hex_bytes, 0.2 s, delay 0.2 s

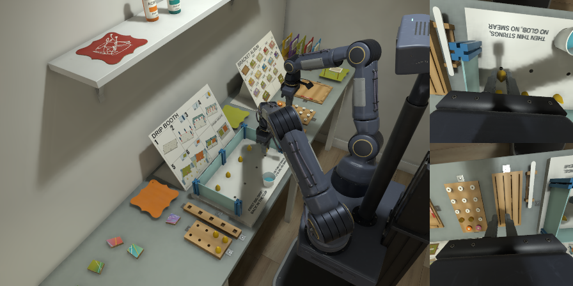R 298 966 1245, 0 100 -1, -55 -1 -84, 16. L 167 1050 1042, 0 100 0, -55 0 -84, 20. Base. Camera 1097, -4 69 72, 100 6 0

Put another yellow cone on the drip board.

800800800800800800DB37FF7FE81A800800800FEE800800800
